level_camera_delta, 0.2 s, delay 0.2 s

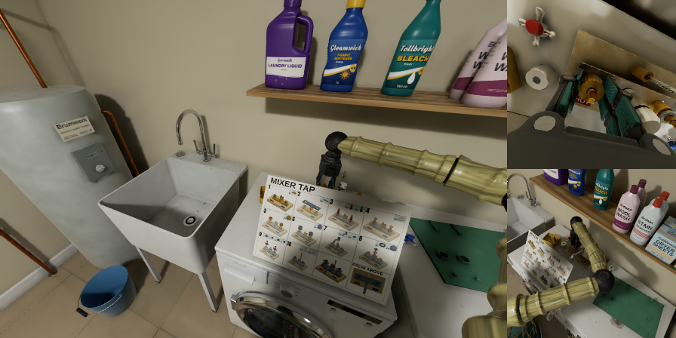R 334 539 649, 0 100 0, 96 0 -28, 39. Base. Camera 1476, 0 56 83, 100 0 0

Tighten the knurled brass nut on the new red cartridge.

R501500500500594499491 B500500500
